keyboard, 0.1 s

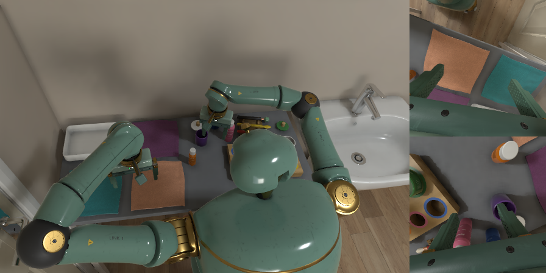R 88 889 708, 1 100 -1, -98 1 21, 66. L -164 815 461, 0 100 0, -96 0 -27, 110. Base. Camera 996, 5 79 62, 100 -6 0

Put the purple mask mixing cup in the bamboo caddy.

R> a10 f2 w9 e1
